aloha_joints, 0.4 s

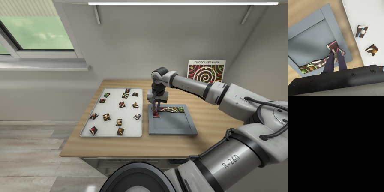R joints 81 110 -87 119 -71 83 58, 634 -142 83, 0 0 -100, 37 93 0, 13. Torso joints 597. Base. Head -8 42. Camera 253 -12 535, 74 -10 -67, -14 -99 0
[1.419, 1.913, -1.525, 2.070, -1.246, 1.444, 1.014, 0.12, 0.597, 0.000, 0.000, 0.000, -0.142, 0.733]

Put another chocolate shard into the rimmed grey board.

[1.514, 1.926, -1.552, 2.053, -1.238, 1.428, 1.162, 0.08, 0.597, 0.000, 0.000, 0.000, -0.141, 0.733]
